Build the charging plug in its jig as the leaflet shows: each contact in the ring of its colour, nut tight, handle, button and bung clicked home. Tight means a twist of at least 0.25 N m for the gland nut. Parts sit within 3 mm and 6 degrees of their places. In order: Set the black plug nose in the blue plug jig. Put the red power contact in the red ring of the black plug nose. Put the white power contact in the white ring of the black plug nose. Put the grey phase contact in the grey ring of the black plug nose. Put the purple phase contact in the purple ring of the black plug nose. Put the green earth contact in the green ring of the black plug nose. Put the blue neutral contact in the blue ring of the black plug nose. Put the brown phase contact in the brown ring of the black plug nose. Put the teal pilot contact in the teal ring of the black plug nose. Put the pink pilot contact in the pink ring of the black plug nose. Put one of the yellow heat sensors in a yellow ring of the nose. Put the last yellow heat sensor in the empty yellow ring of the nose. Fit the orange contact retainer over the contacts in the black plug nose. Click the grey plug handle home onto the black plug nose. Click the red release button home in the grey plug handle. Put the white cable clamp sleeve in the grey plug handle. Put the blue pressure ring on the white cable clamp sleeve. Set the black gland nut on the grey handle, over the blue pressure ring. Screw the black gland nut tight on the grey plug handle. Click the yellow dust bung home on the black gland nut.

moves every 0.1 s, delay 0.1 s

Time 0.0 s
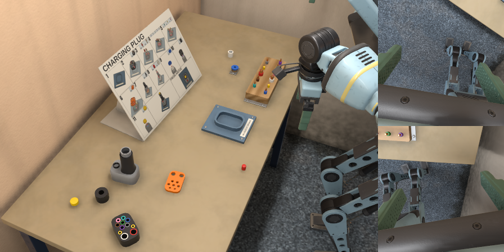C545 R611702629499600500514500599110e681663658 L571701462500600500513500599110e617660403

hold
B500501499
B501504497
B503508494
B504513490
B505517487
B506521484
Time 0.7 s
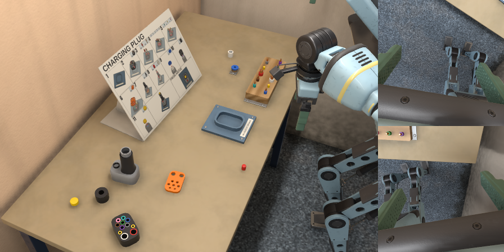C545 R612702626499600500516500599110e683663653 L567701461500600500516500599110e612660399

B507524481
B508527478
B509529476
B510532475
B510534474
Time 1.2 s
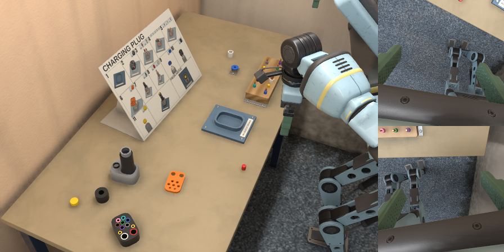C545 R614702617499600500524500597110e687664637 L556701456500600500523500597110e595660391

B511536472
B511537470
B512537470
B512537471
B511537471
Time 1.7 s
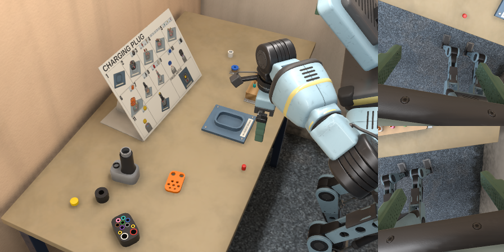C545 R615702605499600500534500594110e690664617 L541701451500600500534500594110e571660382

B511537470
B511536471
B510534473
B510531475
B509529477
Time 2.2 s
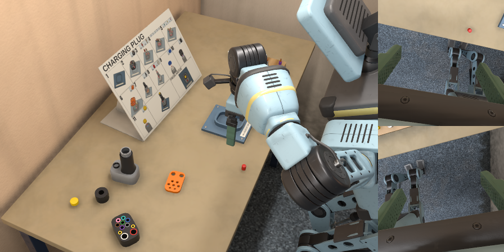C545 R615702592499600500544500590110e691664596 L524701447500600500544500590110e548660376

B508526480
B507523482
B506520484
B505516487
B503512491
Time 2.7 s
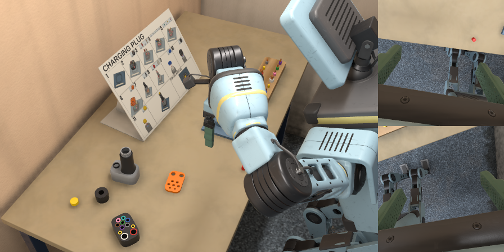C545 R614702584499600500551500586110e690663584 L513701446500600500550500586110e533660373

B502508494
hold
hold
hold
hold
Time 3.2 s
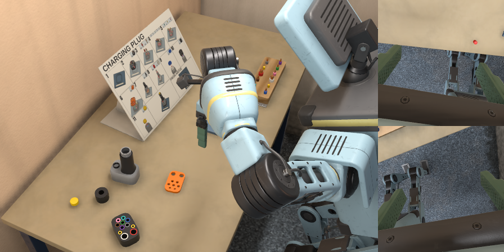C545 R614702583499600500552500586110e690663582 L511701446500600500551500586110e531660373

hold
hold
hold
L498499498500498500500
L494499495501495501500
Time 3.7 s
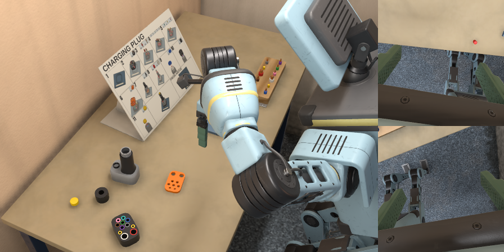C545 R614702583499600500552500586110e690663582 L511701446500600500551500586110e531660373

L490498491502491501500
L487498487502488501500e506504489
L484498483503485502500e508504487
L481497480503482503500e508507485
L479498476504479502500e508510483
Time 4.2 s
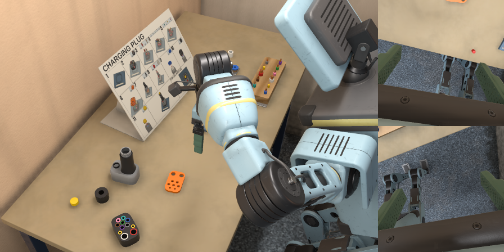C545 R614702583499600500552500586110e690663582 L504699439497600504531497595110e534663366

L477500473505477501500e509512482
L476501470505474501500e509514481
L475503466505472501500e509517480
L475506464506471500500e509519480
L475510462507470499500e508522481
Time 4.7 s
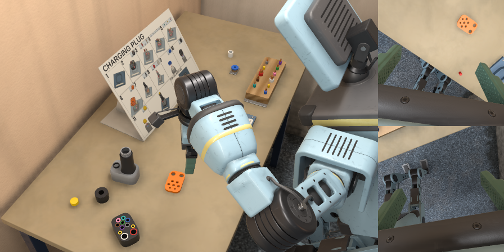C545 R614702583499600500552500586110e690664582 L491700423492599511484488598110e538672356

L476515462507469498500e506526482
L477519463507469496500e504528484
L477524465507469495500e502529487
L478529468506469494500e499532490
L480532473506470493500e497532493
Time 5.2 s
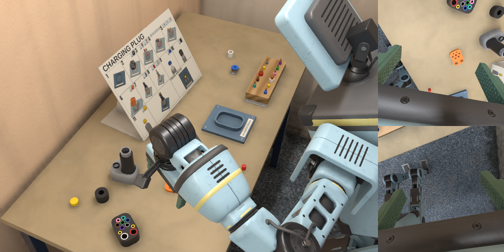C545 R614702583499600500552500586110e690664582 L479710403490598519432480570110e540688348

L481535478505471492500e495531496
L482537484504472492500e493531499
L482539490503473491500e490531503
L483539496502475491500e487529507
L484539502501477491500e485528509
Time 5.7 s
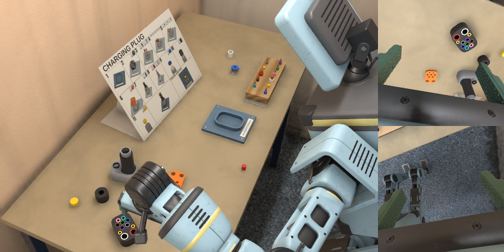C545 R614702583499600500552500586110e690664582 L469730393494597523403489523110e535705348

L484535507499479492500e484524512
L485532512498481492500e483520515
L486529515497482493500e482517517
L486526517496484494500e481513519
L487522518495485496500e483509518
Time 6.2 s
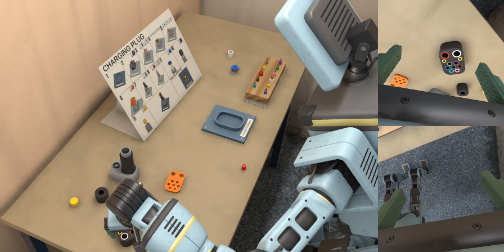C545 R614702583499600500552500586110e690663582 L461748399501598519401504485110e526716357

L488518519495486497500e484507518
L488513518495488498500e484505519
L489510517494490499500e485504519
L490508516494490500500e486499517
L491506515495491500500e489499515
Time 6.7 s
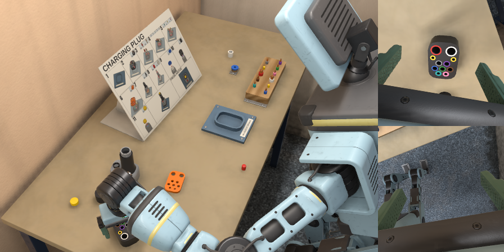C545 R614702583499600500552500586110e690663582 L454757408502600509408506462110e517718367

L492503512495493501500e490499514
L493502510496494501500e491497512
L494501508497495501500e494498509
L496500506497497501500e495498507
L498500504498498501500
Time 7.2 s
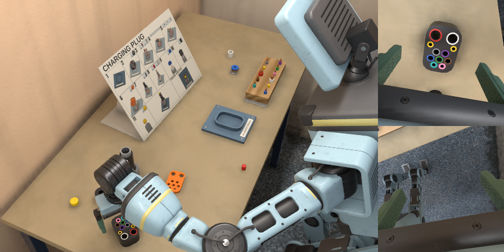C545 R614702583499600500552500586110e690664582 L450758414500600501413501451110e513717373

hold
hold
hold
L500507499500500500474
L500515499
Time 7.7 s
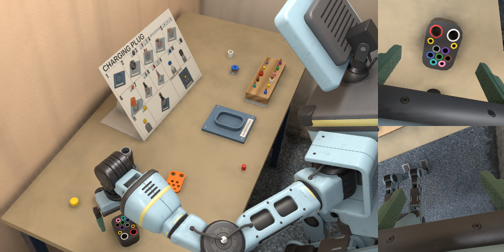C545 R614702583499600500552500586110e690664582 L450759415500600500414500450110e513717373

L501522499500499499500
L500524499
L500520500
L500514500500500500460
L500507500500500500460
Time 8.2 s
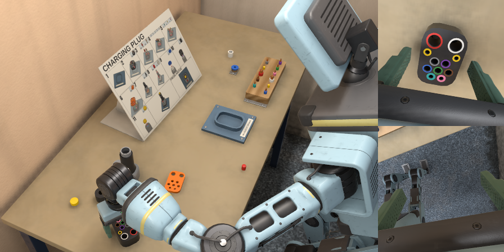C545 R614702583499600500552500586110e690664582 L450770414501600500414501449070e514720372

L500502500500500501460
L500500500500500500460
L501499500500500500490
L502493503500502500490
L505487507500505500490
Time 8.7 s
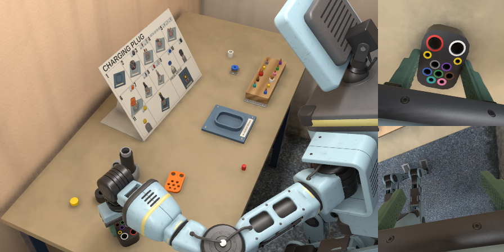C545 R614702583499600500552500586110e690664582 L450769415501600500413500450059e514720372

L514486519500513500500
L523489531500520500500
L529491539500525500500
L531492541500527500500
L531493542500528500500
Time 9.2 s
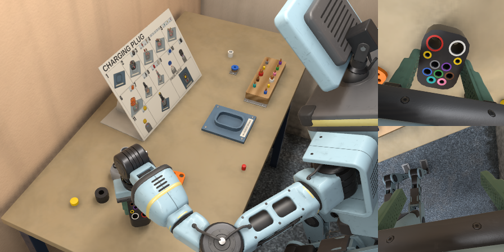C545 R614702583499600500552500586110e690664582 L463763431500600500401500485059e513720374

L531493543500528500500
L532493543500528500500
L532494543500529500500
L532495543500529499500e490501524
L532495543500528499500e489498528
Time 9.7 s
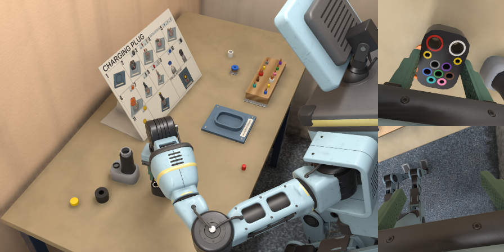C545 R614702583499600500552500586110e690663582 L480760455500600500408500539059e508722385

L531494543500528500500e489493529
L531495542500528500500e490494531
L532495543500528500500e490491535
L532496543500528500500e491489538
L531495543500528500500e494494539
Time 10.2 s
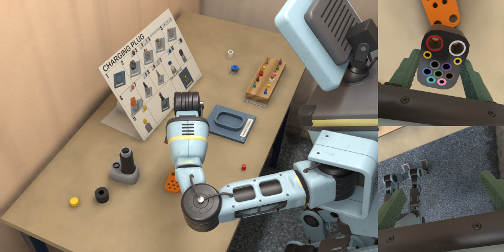C545 R614702583499600500552500586110e690664582 L497758478500600499440500580059e502718403

L532495543500528500500e496492540
L532497543500528500500e497485540
L531497543500528500500
L531496542500528499500
L531496543501528499500
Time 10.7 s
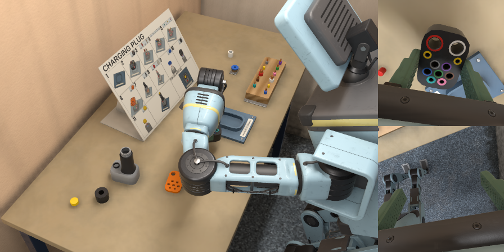C545 R614702583499600500552500586110e690663582 L514756502500600499490501600059e502713427

L531497543501528500500
L531499542500528501500
L529500538500525500500
L523503531500520500500
L513509518501512500500
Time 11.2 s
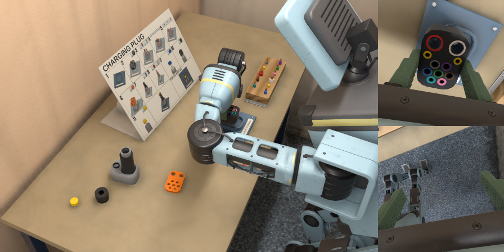C545 R614702583499600500552500586110e690663582 L530756523500600499538501593059e508712450

L505513507501505500500
L501509501
L500503499
hold
L500500500
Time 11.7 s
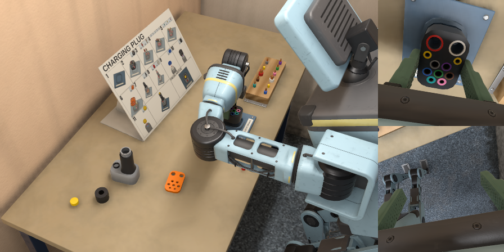C545 R614702583499600500552500586110e690664582 L531760525500600500542500591059e509714452

L500501500
L501506500
L502511499499499500500
L502513499
L501512500
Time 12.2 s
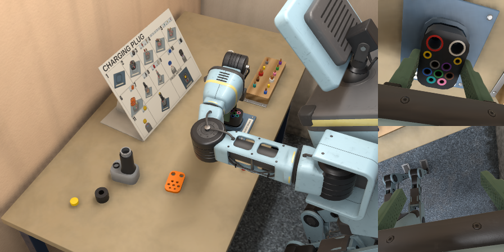C545 R614702583499600500552500586110e690664582 L532764525500600499541501591059e509716452

L500510500
L500508500
hold
L500501500
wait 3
R501501502500502500500
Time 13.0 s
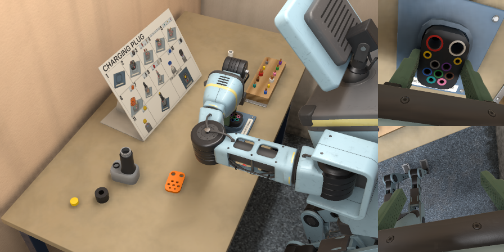C545 R614702583499600500552500586110e690664582 L532767525500600499541501591059e510718452

R501503504499504501500
R502505507498507502500
R503507510498510503500
R504509512497513503500
R503512514496515503500e507521508
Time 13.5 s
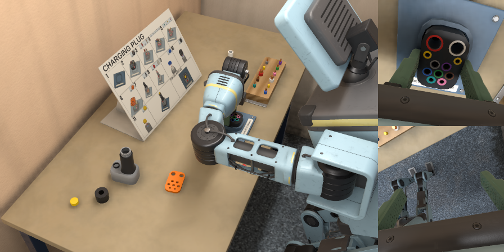C545 R615705587495600497564506576110e693669584 L532767525500600499541501591059e510718452

R502515515495517503500e506525510
R501519516495518503500e505528511
R499522516494519503500e504531512
R496525514493520502500e500533513
R493527513492521501500e496535514
